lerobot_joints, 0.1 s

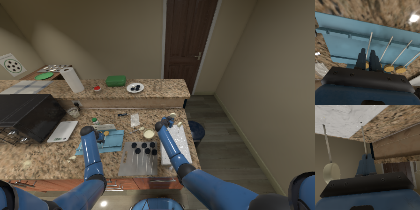R joints -23 23 70 -55 -65 72, 690 -143 1051, 69 -52 -50, 61 80 1, 3. L joints 28 17 83 5 -90 -24, 533 438 975, 20 2 -98, -7 100 0, 15. Torso joints 845. Base. Camera 114 -2 1775, 72 -1 -69, -2 -100 0
{"right_j1.pos": -22.5, "right_j2.pos": 22.6, "right_j3.pos": 69.5, "right_j4.pos": -55.3, "right_j5.pos": -65.2, "right_j6.pos": 72.1, "right_grip.pos": 4, "left_j1.pos": 28.3, "left_j2.pos": 17.3, "left_j3.pos": 83.0, "left_j4.pos": 4.7, "left_j5.pos": -89.5, "left_j6.pos": -23.8, "left_grip.pos": 16, "t1.pos": 845.0, "forward.pos": 0.0, "left.pos": 0.0, "turn_left.pos": 0.0}

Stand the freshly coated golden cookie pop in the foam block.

{"right_j1.pos": -22.5, "right_j2.pos": 22.5, "right_j3.pos": 69.5, "right_j4.pos": -55.2, "right_j5.pos": -65.0, "right_j6.pos": 72.0, "right_grip.pos": 6, "left_j1.pos": 28.3, "left_j2.pos": 17.3, "left_j3.pos": 83.0, "left_j4.pos": 4.7, "left_j5.pos": -89.6, "left_j6.pos": -23.7, "left_grip.pos": 16, "t1.pos": 845.0, "forward.pos": -0.1, "left.pos": 0.1, "turn_left.pos": 0.0}
